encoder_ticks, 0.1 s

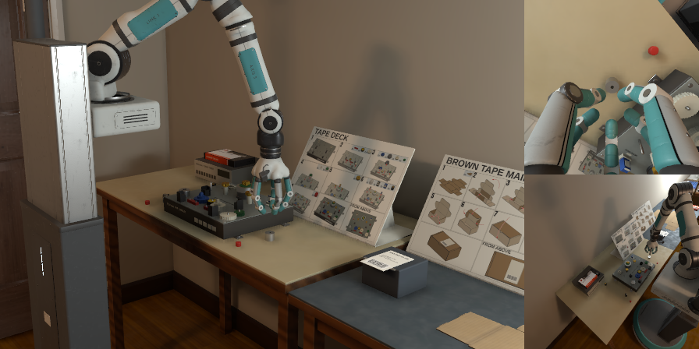R joints 41 47 114 0 19 -117, 401 -300 900, 0 0 -100, 25 97 0, 37, tips 0 -26 147, 25 -8 147, 15 21 146, -16 22 146, -25 -8 147. Torso joints 843. Base. Camera -733 -1685 1484, 60 75 -26, 78 -62 0
2518,2584,3345,2050,2261,719,37,0,-26,147,25,-8,147,15,21,146,-16,22,146,-25,-8,147,843,0,0,2048

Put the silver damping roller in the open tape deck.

2519,2627,3328,2049,2237,718,36,0,-26,147,25,-8,147,15,21,147,-16,22,146,-25,-7,147,843,0,0,2048
